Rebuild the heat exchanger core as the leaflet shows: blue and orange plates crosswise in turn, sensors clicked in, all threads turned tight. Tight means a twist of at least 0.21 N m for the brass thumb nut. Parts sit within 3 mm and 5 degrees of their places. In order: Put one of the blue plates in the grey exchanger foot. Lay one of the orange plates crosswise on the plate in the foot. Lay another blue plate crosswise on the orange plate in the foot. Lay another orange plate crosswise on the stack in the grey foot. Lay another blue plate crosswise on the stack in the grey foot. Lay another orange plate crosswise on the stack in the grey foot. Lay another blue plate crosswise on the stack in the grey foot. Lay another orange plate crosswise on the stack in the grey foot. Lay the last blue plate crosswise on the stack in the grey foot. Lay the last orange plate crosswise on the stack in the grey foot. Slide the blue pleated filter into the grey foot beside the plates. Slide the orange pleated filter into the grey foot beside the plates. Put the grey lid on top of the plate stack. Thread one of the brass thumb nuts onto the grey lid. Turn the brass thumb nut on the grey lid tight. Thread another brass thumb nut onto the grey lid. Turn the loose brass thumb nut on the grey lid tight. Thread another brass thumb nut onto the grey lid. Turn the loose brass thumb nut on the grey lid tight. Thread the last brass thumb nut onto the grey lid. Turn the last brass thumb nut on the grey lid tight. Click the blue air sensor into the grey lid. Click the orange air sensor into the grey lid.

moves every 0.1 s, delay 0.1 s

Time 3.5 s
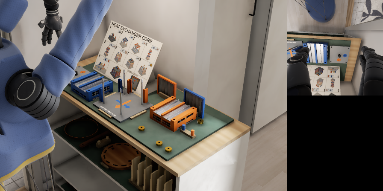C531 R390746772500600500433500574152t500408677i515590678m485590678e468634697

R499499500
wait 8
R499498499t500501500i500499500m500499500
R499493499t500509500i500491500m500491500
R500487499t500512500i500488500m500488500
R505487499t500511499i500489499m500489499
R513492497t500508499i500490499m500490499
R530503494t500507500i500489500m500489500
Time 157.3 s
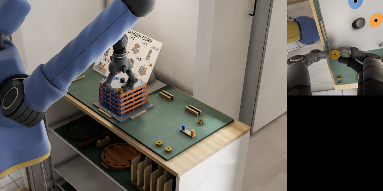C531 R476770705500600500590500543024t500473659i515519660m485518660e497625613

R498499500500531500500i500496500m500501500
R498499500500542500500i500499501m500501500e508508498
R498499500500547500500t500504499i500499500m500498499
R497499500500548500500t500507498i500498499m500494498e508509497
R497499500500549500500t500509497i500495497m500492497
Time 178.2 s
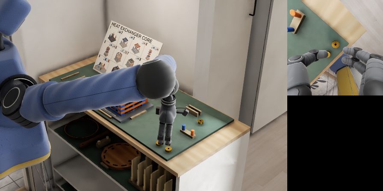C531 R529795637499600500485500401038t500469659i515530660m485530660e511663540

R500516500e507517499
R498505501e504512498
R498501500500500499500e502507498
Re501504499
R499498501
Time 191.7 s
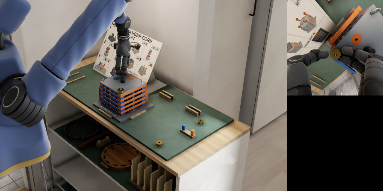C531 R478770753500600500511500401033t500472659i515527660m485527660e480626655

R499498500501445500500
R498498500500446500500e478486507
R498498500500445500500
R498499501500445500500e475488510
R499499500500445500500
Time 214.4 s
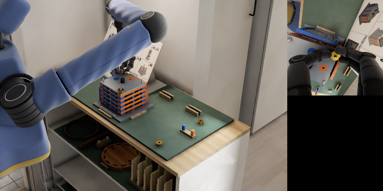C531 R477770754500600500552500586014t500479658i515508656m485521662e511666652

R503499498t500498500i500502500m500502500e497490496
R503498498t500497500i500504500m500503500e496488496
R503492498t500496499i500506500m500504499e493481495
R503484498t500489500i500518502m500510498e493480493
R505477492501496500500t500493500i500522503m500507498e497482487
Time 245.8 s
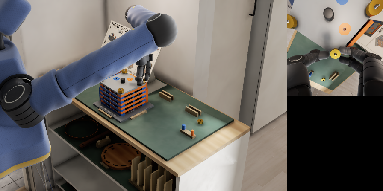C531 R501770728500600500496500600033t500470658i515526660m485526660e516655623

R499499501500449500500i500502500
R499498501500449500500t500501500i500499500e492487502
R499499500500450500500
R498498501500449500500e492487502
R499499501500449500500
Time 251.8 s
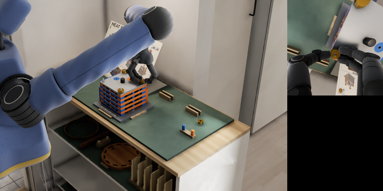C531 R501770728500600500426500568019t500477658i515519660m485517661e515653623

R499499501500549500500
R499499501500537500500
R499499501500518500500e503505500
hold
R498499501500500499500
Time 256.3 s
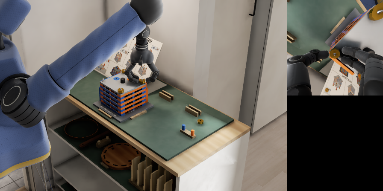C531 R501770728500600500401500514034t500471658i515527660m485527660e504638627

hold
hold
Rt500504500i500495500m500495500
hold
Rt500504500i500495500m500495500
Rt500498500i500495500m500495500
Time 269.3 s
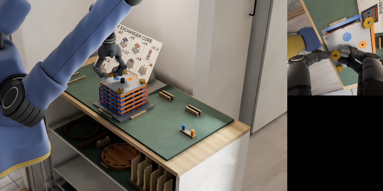C531 R457762726501600500589499545019t500477658i515518660m485518660e486620633

R492507503500494501500
hold
R498499500
hold
hold
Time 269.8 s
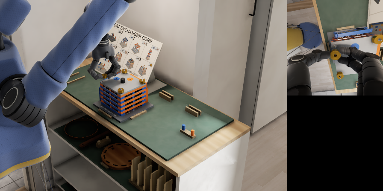C531 R455764726500600500587500550019t500477658i515518660m485518660e486621635

R499499501
R500500501
hold
hold
hold
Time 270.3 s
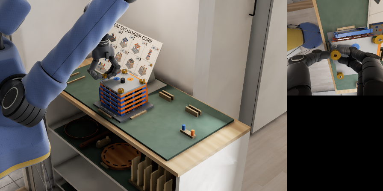C531 R455764727500600500587500550019t500477658i515518660m485518660e486622635

R497500503500496500500
R495501505500492500500
R494502508500487500500
R493502510500485500500
R495503508500489500500
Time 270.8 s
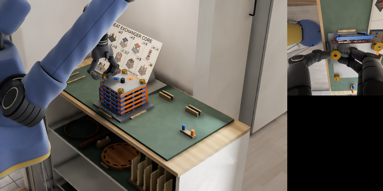C531 R453766730500600500576500565019t500477658i515518660m485518660e484622639

R497504504
R498506500501499500500
R498507500
R499508500
R499508501500501500500
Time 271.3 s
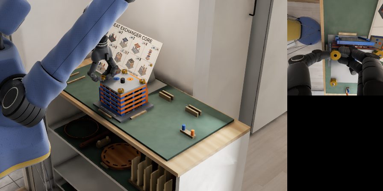C531 R453770730500600501575500566019t500477658i515518660m485518660e486624641

R498505501500506500500
R498502501500512500500e502503503
R498499501500521500500
R498499501500531500500t500507498i500495498m500494497
R498499501500540500500
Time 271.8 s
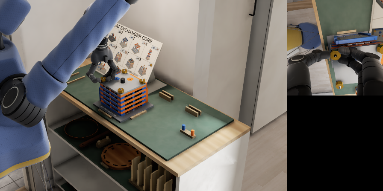C531 R453771730500600501591500542019t500477659i515518660m485518660e488626641

R499499501500548500500
R498499501500551500500e511513501
R498499501500551500500
R498499501500551500500
R498499501500551500500e511514501
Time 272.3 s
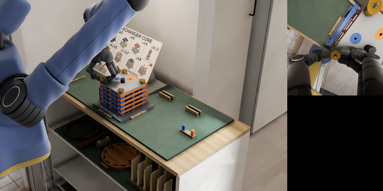C531 R453771730500600501590500456019t500477659i515518660m485518660e494633641

R498499501500551500500
R498499501500551500500
R499500501500551500500e511514501
R498499501500550500500
R498499501500551500500
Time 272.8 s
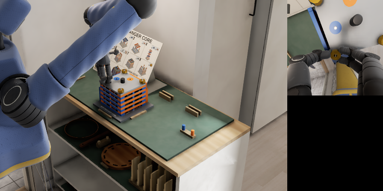C531 R453771730500600501509501400019t500477659i515519660m485518660e499639641

R499500501500551500500e509514501
R498499501500551500500
R498499501500550500500
R498500501500550501500e509514502
R498500501500551500500
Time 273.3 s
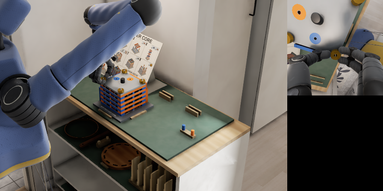C531 R453771730500600501426501433019t500477659i515519660m485518660e504646641

R498499501499552500500
R498499501500551500500e507513501
R498500501500550500500
R498499501500550500500
R498499501500551500500e507513501
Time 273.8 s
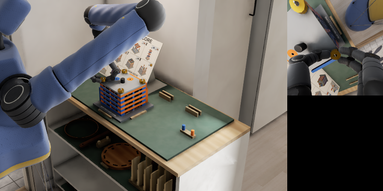C531 R453770730500600501400500509019t500477659i515518660m485518659e508652642

R499500501500551500500
R498499501500551500500e506511500
R499499501500549501500
R498499501500549500500
R498499501500549500500e506511501
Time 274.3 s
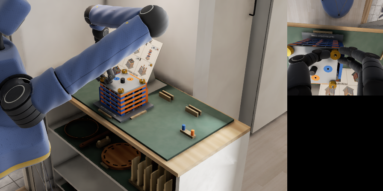C531 R453771730500600501454500589019t500477659i515518660m485518659e511658642

R498500501500549500500
R499499501500548500500e505510500
R499499501500548500500
R498499501500546500500e503505500
R499499500500533500500e499496499
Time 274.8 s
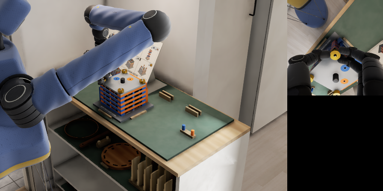C531 R453771730500600500530500595019t500477659i515518660m485517659e513662643

R499499501500515500500
hold
hold
R499499501500497500500m500495498e497494498
R498499501500494500500t500503498i500498499m500498499e493486498
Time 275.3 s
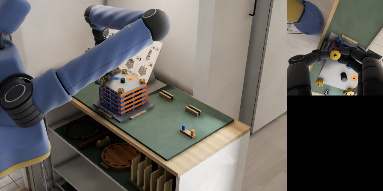C531 R453771730500600500542500591019t500476659i515518660m485517659e512660642

R499498501500487500500t500499500i500501500m500501500e490480497
R499498501500479500500t500498500i500502500m500502500
R499498500500467500500t500497500i500503500m500503500e495489497
R499498500500456500500t500497500i500504500m500504500
R499498500500451500500t500495499i500507500m500508500e494489498
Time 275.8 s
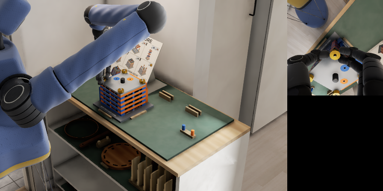C531 R453770730500600500486500599027t500472660i515522660m485521660e508651641

R499498500500450500500t500498499
R499498501500450499500e494489499
R499499501500449500500t500501500
R499499501500451500500t500501500e493489499
R498499501500453500500
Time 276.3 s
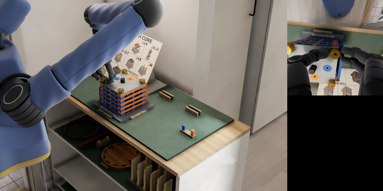C531 R453770730500600500414500551034t500471659i515527660m485527660e504645641

R498498500500454499500e497497500
R498499500500453499500
R499499501500452500500
R499499501499450500500
R498499501500449500500e492489501
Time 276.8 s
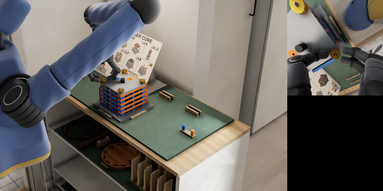C531 R453770730500600500403500475033t500471659i515527660m485527660e502642641

R498499501500450500500
R499498500500450499500
R498499500500450499500e491489499
R498499500500450500500
R498499501500450500500e491489499
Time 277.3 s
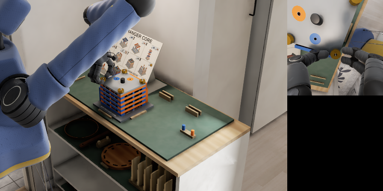C531 R453770730500600500470500405033t500471659i515527660m485527660e496635641

R499498500500450500500
R499499500500451500500e490488500
R498499501500451500500
R498499500500450500500
R499498500500450500500e490489500
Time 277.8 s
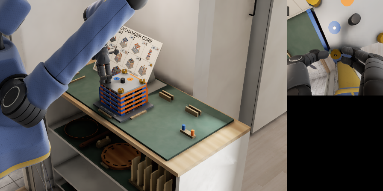C531 R452770730500600500549500413033t500471659i515527660m485527660e491629641

R499499500500451500500
R499499500500451499500
R498499500500450500500e488489501
R499499500500450500500
R499498501500450500500
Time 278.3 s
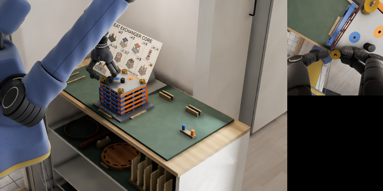C531 R453770730500600500599500486033t500471659i515527660m485527660e484622642

R499499500500451500500e487489502
R499500500500450500500
R499500500500453500500
R499500501500470500500
hold
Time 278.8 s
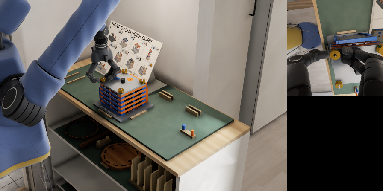C531 R453770730500600500579500562033t500471659i515527660m485527660e477617643

hold
R498499500
hold
hold
R498499500
hold
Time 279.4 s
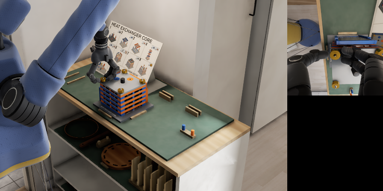C531 R453770730500600500579500561033t500471659i515527660m485527660e477617643

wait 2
R498499500t500505500i500495500m500495500
R498499500500502500500
R499499500500503500500i500495500
R499499500500503500500t500503500i500495500m500495500
R499499500500503499500t500498500i500495500m500495500
